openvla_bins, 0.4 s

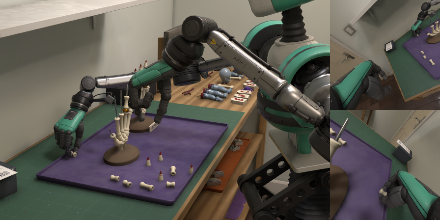R -294 135 1579, -2 95 31, -49 26 -83, 5, tips 15 33 124, 15 61 126, 7 44 74, -10 40 66, -21 39 60. L -33 14 1056, -3 95 31, 96 11 -26, 10, tips 15 -29 125, 15 -65 126, 6 -43 74, -10 -41 66, -22 -39 60. Base. Camera 644, 3 -95 -31

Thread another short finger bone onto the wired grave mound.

128 128 128 128 128 128 0 129 131 127 129 124 127 128 128 127 128 129 126 128 129 127 128 128 128 128 128 128 28 128 128 128 128 128 128 128 128 128 128 128 128 128 128 128 128 128 128
